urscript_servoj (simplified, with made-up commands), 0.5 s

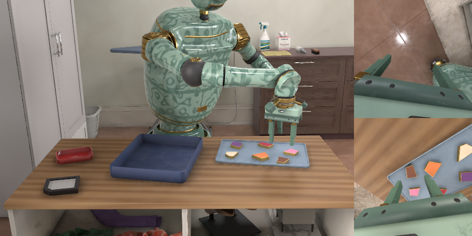R joints 101 19 -85 64 116 -106 150, 666 -122 719, -1 0 -100, -95 -30 1, 59. L joints -30 55 17 113 73 -77 33, 286 491 512, 2 0 -100, 0 -100 0, 110. Torso joints 113. Camera 1398 -1224 1216, -72 63 -30, 67 75 -3
right: servoj([1.7706, 0.3364, -1.4859, 1.1098, 2.0222, -1.8429, 2.6128])
right: rq_move(119)
left: servoj([-0.5251, 0.9617, 0.3003, 1.9727, 1.2661, -1.3491, 0.5743])
left: rq_move(0)
set_torso([0.113])

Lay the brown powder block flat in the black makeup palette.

right: servoj([1.7532, 0.3073, -1.4816, 1.0539, 1.9859, -1.8161, 2.5700])
left: servoj([-0.5244, 0.9614, 0.2993, 1.9713, 1.2663, -1.3485, 0.5731])
